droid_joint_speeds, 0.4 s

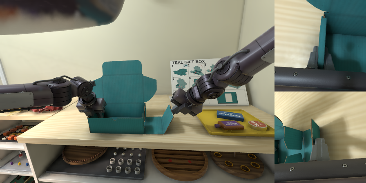R joints 50 69 -97 100 -2 -2 116, 485 -227 57, 54 49 -68, 0 -81 -58, 0. L joints -1 22 -37 101 11 -62 33, 486 121 30, 54 1 -84, 2 -100 0, 8. Torso joints 885. Base. Camera -59 -157 304, 95 14 -26, 13 -99 -5

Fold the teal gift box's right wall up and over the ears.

[-0.07, -0.22, -0.10, -0.18, 0.16, -0.04, -0.02, 1.00, 0.00, 0.01, 0.00, 0.01, 0.01, -0.01, 0.00, 1.00, -0.002, 0.000, 0.000, 0.000]
